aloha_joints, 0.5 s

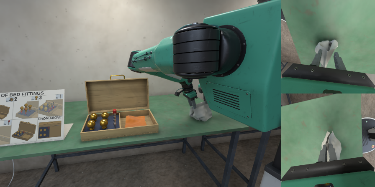R joints 79 54 -101 119 72 -85 -9, 470 -274 127, -3 -16 -99, -97 23 -1, 8. L joints 84 1 -110 86 91 -50 -19, 494 -177 103, -7 -35 -94, 98 -22 1, 38. Torso joints 722. Base. Camera -212 520 494, 88 -37 -30, -39 -92 -2
[1.463, 0.025, -1.922, 1.508, 1.592, -0.864, -0.330, 0.35, 1.375, 0.940, -1.758, 2.073, 1.256, -1.490, -0.153, 0.07, 0.722, 0.000, 0.000, 0.000]

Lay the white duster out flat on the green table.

[1.502, 0.066, -1.914, 1.558, 1.622, -0.864, -0.337, 0.35, 1.390, 0.963, -1.743, 2.093, 1.279, -1.485, -0.173, 0.04, 0.720, 0.000, 0.000, 0.000]
